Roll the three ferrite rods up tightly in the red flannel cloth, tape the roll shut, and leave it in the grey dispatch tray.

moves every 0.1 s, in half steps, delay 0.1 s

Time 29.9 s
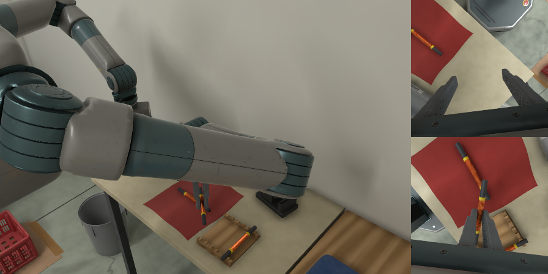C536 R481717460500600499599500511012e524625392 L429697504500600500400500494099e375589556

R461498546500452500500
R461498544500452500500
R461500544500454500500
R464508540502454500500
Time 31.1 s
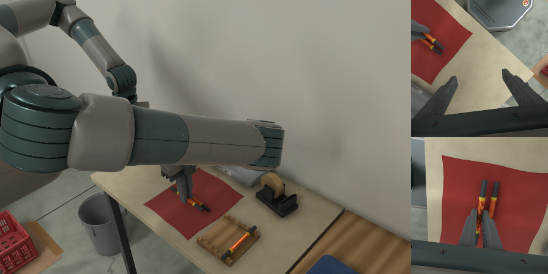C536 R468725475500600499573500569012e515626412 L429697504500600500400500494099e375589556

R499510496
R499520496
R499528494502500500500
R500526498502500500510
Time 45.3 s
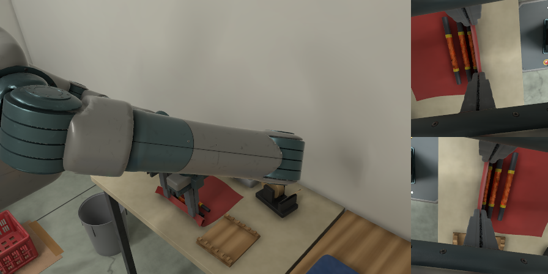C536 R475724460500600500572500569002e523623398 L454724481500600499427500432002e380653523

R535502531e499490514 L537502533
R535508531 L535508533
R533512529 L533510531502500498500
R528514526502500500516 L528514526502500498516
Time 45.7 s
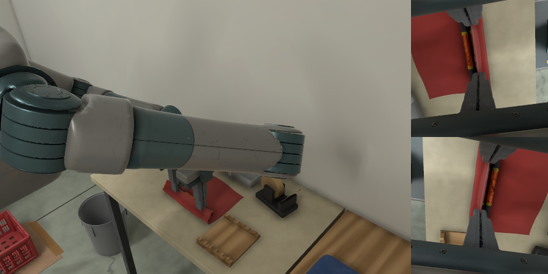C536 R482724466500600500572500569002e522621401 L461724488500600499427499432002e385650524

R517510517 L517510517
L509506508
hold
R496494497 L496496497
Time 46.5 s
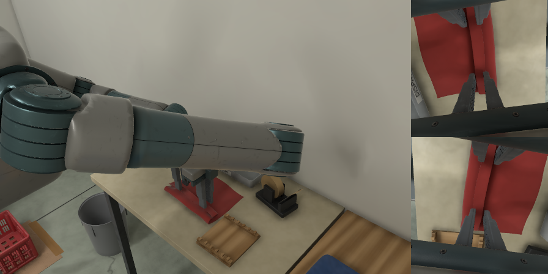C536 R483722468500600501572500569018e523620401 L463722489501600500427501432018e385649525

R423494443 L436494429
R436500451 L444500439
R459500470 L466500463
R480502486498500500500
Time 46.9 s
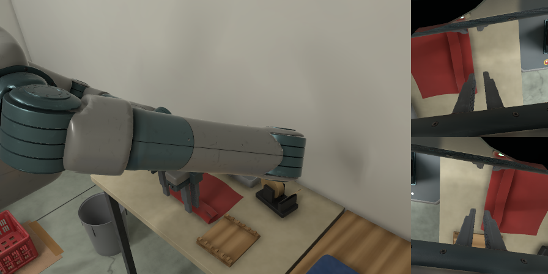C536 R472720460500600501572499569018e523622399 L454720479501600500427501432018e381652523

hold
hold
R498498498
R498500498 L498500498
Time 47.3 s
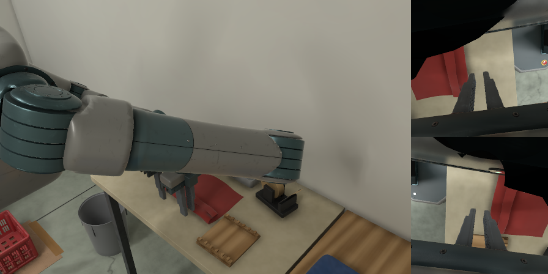C536 R470721458500600500572500569018e522623399 L452720477500600500427500432018e381653523

R500510498 L498510500
R502522500 L502522502
R506528503 L505528507500500502500
R511526508500502500500e495506507 L510526510
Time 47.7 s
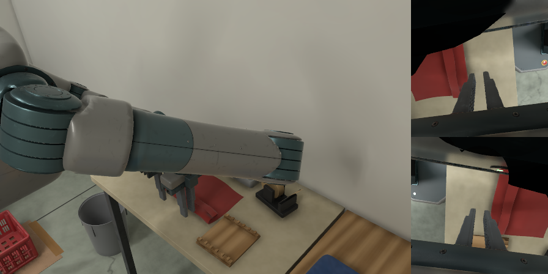C536 R470722458500600500572500569018e522624399 L452722477500600500427500432018e380653522

R514520513 L514520513
R517514515 L518514513
R516506515 L516508513
R512502512 L514504511
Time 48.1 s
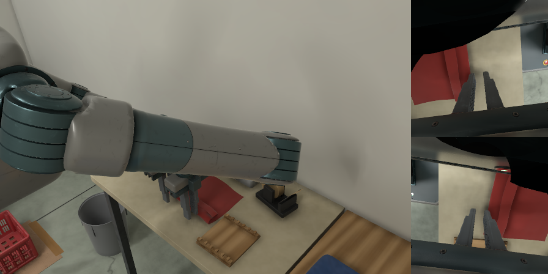C536 R472727460500600500573500568018e521625400 L455726480499600500427499432018e381654521

R508500510 L510502510
R508500510 L508500510
R510500510 L508500510
R512500510 L510500510
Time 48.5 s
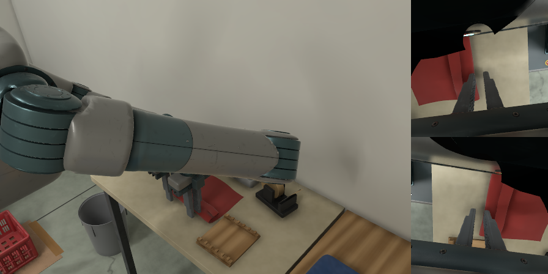C536 R475727462500600500573500568018e521625401 L457727482500600500427500432018e383653521

R512500510 L512500512
R512500510 L512500512
R514500513 L514500515
R516500515 L516500515
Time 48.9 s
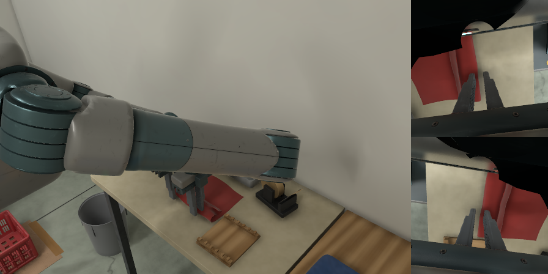C536 R477727464500600500573500568018e521624401 L459727484500600500427500432018e384653522

R519500518 L519500518
R521500520 L521500520e518488503
R526500523 L526500523e520486504
R530500526 L530500526e522484502
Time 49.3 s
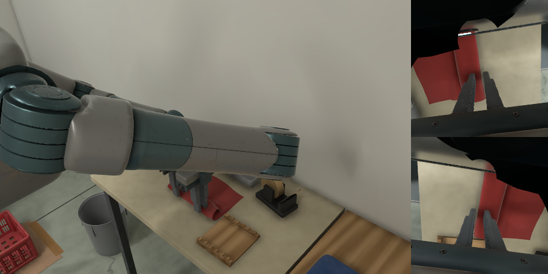C536 R480727467500600500573500568018e521624402 L462727487499600500427500432018e386651522

R533500531 L533500529
R535500531 L533500531
R537500533 L535500533
R537502533 L535502533
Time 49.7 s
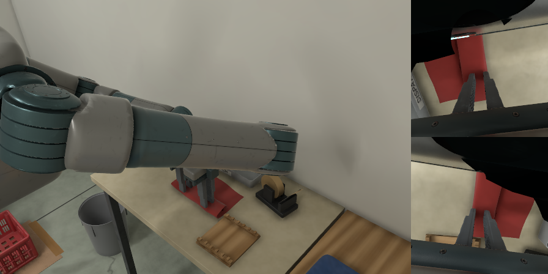C536 R485727472500600500573500568018e520622405 L468727491499600500427499432018e390649522

R537502533 L535502533
R533498529 L529498530
R517476515e504482511 L516476515
R495454495500500500497e514472499 L494454497500498498497
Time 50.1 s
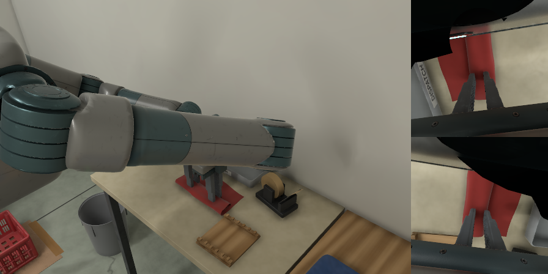C536 R492727478500600500573501568018e519622407 L474727497499600500427499432018e394647522

R461452466e519476483 L463452467
R434468441e515492472 L435468443
R427486436e509504473 L427486436
R437494444 L437494446
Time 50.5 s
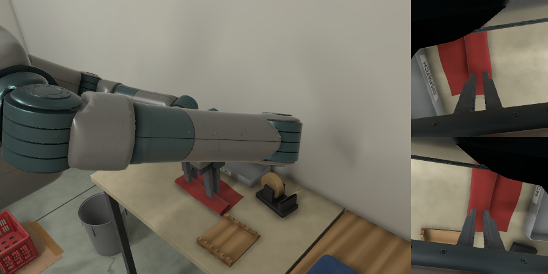C536 R486720473500600500573500568015e523618404 L468720492500600500428500431015e388647525

R463498467500500500500 L461498466
R483500485500500500497 L483500485500500502497
hold
hold
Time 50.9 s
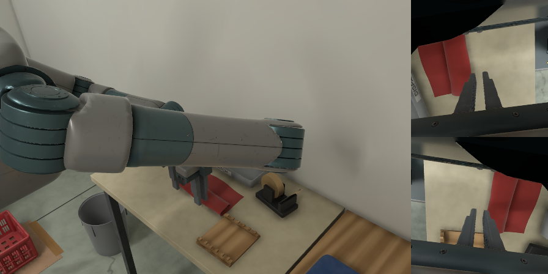C536 R480720467500600500573500568012e523619402 L462720486501600500428500431013e386649524

hold
hold
hold
hold
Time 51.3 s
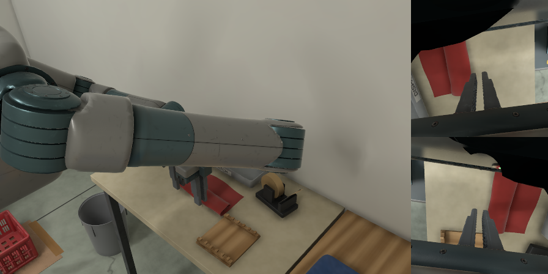C536 R480720467500600500573500568012e523619402 L462720486500600500428500431012e386649524

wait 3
L498500500
hold
hold
R500512500 L500512500
R502524502 L502524500500502500500
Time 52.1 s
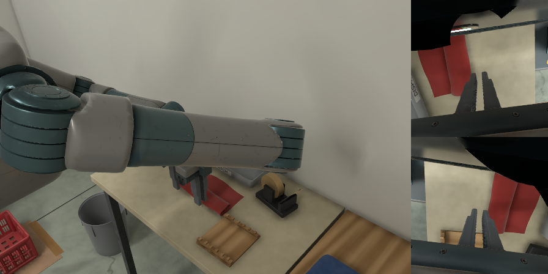C536 R480720467500600500573500568012e523619402 L462720487500600500428500431012e386649524

R505532505 L507532505
R510528510 L514528511
R517522515 L517522515
R521514518 L521516518
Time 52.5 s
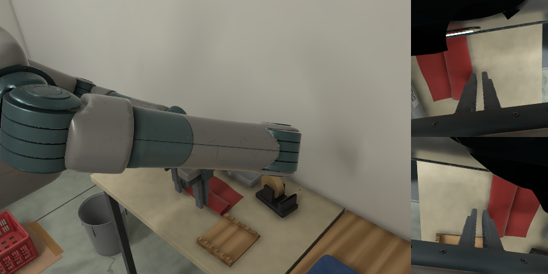C536 R482726469500600500573500568012e521622403 L464726488499600500427499432012e387650522

R523510520 L523510519
R524506523 L524506523
R527502527 L528502526
R535500531 L531504530
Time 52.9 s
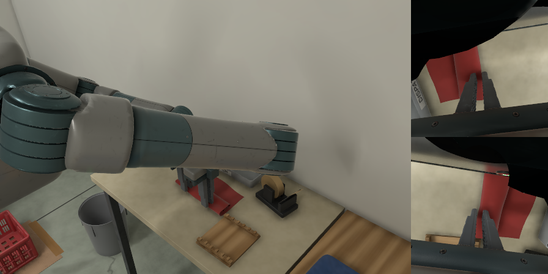C536 R485727472500600500573500568012e520623404 L468727491500600500427500432012e389649522

R538500536500498498500 L537502533
R538500536 L538502536
R538500536 L538502536
R539500534e491494525 L538502536
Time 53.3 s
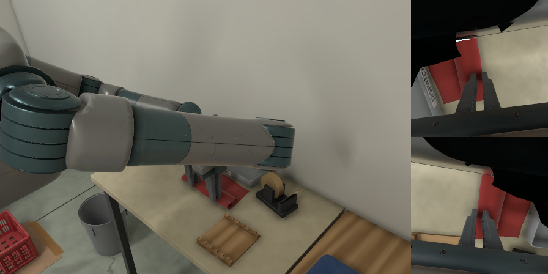C536 R492727479500600500572500569012e519622408 L475727498499600500427499432012e394647521

R539500534e491494527 L538502536
R540500534 L539502534
R538500536 L536502535
R535496533500500500514 L535496533500500498514
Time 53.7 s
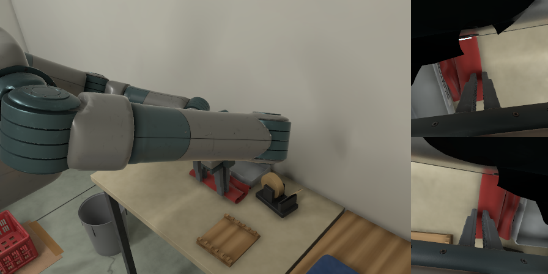C536 R499727485500600500572500569012e518621412 L482727504500600499427499432012e400644520

R519474518 L519476518
R500452500500500500540 L500454500500500498540e503478517
R475450479502500500540 L477452480502500500540
R461466466502500500524 L463466469502500500520
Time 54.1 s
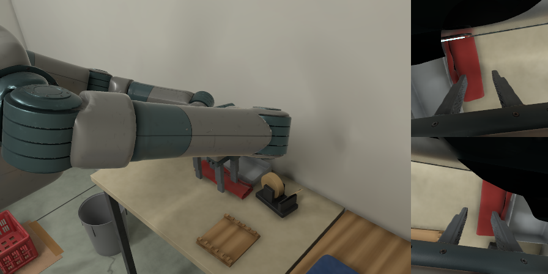C536 R502723488500600500572500569065e518619413 L484723506500600499427500432066e401642521

R465486469500500500500 L467486471
hold
hold
hold
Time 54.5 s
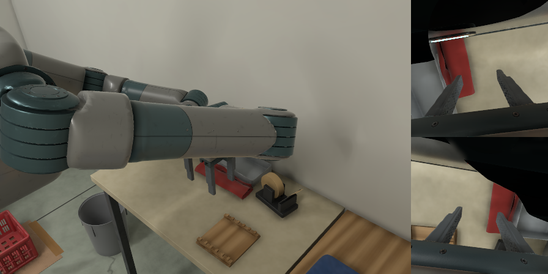C536 R497720483500600500572500569076e521617409 L479720502500600500427500432076e398642524

hold
R510500510 L511498508
R525500521 L521498520
R533502531 L531498528
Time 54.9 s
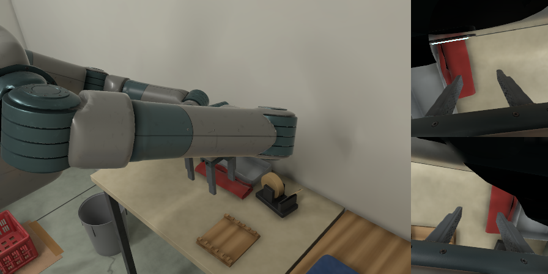C536 R498720484500600500572500569076e520617410 L480720503500600500427500432076e398642523

R533502531 L529498530
R523502520 L521498518
L509498508
hold
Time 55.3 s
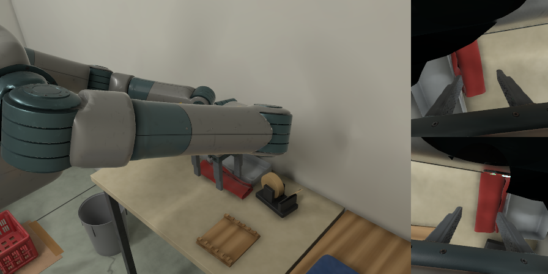C536 R503721489500600499572501569076e518617413 L485720508499600500427499432076e402640522

hold
hold
hold
R500508500e494502509 L498510500
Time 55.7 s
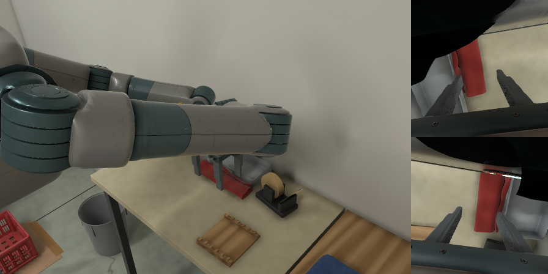C536 R503721489500600500572500569076e518617413 L485720508500600500427500432076e402640522

R498518500 L498520500
R498526500 L498530500
R498530500 L498530500
R498530500 L498530500
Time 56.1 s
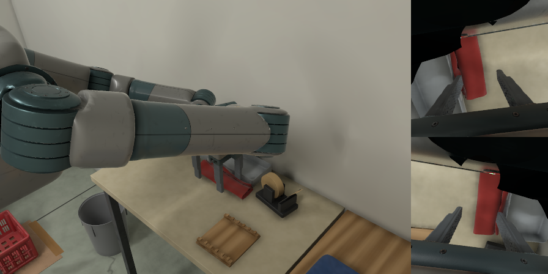C536 R503724489500600500572500569076e518618414 L485724508500600500427500432076e402641521

R496526499 L496526497
R489516492 L489518492
R481508482 L483508485
R473502473 L472502476
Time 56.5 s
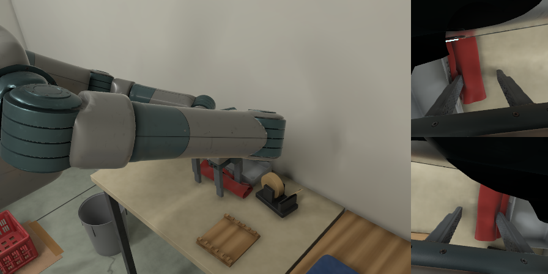C536 R503728489500600500572500569076e516621414 L485728507500600500427500432076e402643519

R465500467 L465498469
R460498464 L460500466
R458498464e509500485 L460498464
R461500466 L463498467
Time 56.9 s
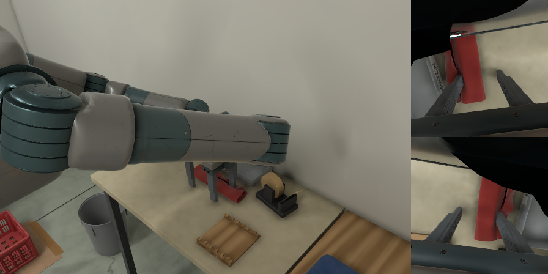C536 R496729483500600500572500569076e518622410 L478729501500600500427500432076e397646521

R469500472 L469498472
R479500480 L479500482
hold
hold
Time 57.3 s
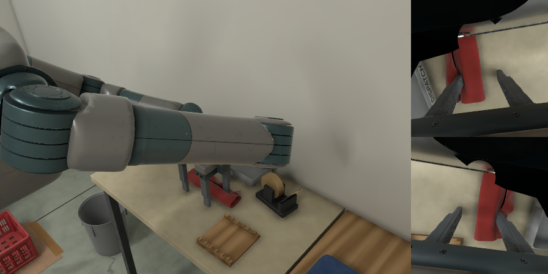C536 R492729479500600500572500569076e519622408 L475729498500600500427500432076e394647521

L498498500
hold
R494498497 L496498497
R484498487 L486498487
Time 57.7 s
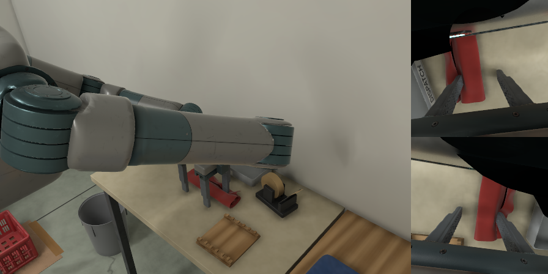C536 R492729479500600500572500569076e519622408 L474729498500600500427500432076e394647521

R472498474 L474498477
R458498462 L458498462
R446498451 L446498451
R437498444 L436498441
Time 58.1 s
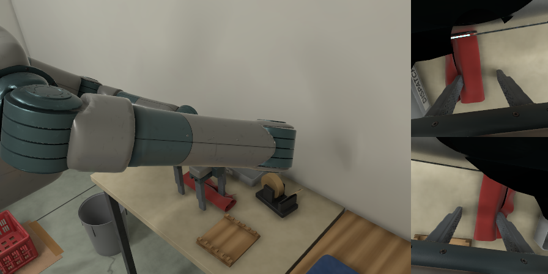C536 R488729475500600500572500569076e520622406 L470729494500600500427500431076e391649522

R430500436e502512478 L430498438e461518503
R427500434e502512478 L427498436
R425500433 L429498436
R429498436 L430500436
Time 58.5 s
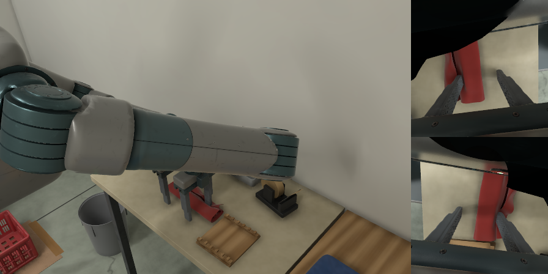C536 R476729464500600500572500569076e520624402 L458728483500600501427501432076e384652522

R434498441 L434500441
R442500449 L442498449
R455496459 L455496459
R477484480 L479484482
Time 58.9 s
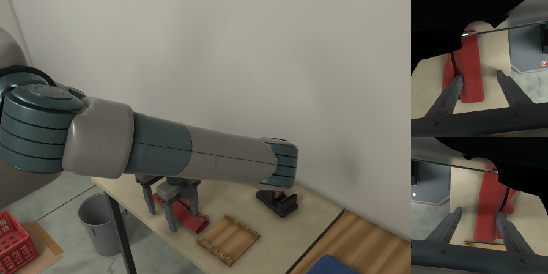C536 R465728453500600500572500569076e520629398 L447728472500600500427500432076e377657520

R500470500 L500470502
R514456513 L516454515
R517450515 L517450515e521474520
R512462510 L510462510
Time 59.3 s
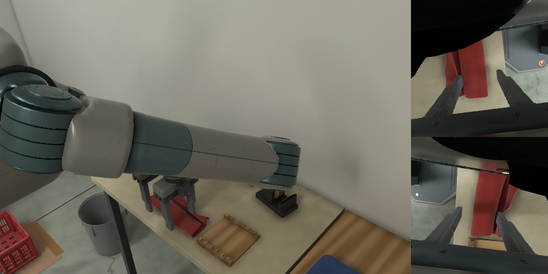C536 R465723454500600500572500569076e521627398 L448723473500600500427500431076e377656521

hold
R500492500
R498496500
hold
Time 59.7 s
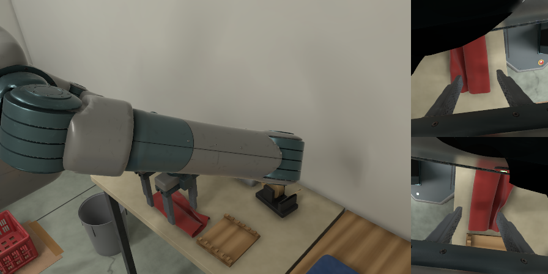C536 R466720455500600500572500569076e522624398 L449720474500600500427500432076e379653523

R498500500500500500530 L500500500500500500531
R497510495500500502500 L502506498498500502500
R496522491497502504532 L506512499495500503540
R492528488495502505500e496510501 L506518499495500503500
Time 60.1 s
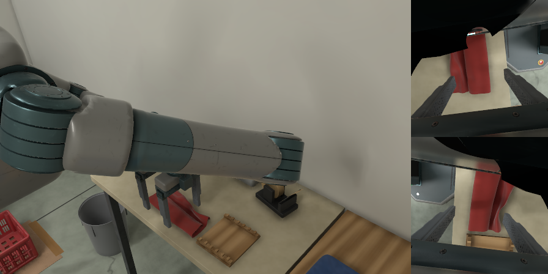C536 R466721455499600500572501569119e522624398 L449720474499600499427499432120e379653522

R488526488 L504520499495500503500
R483520485 L500522498
R479516480 L498522500
R483514483 L498524500
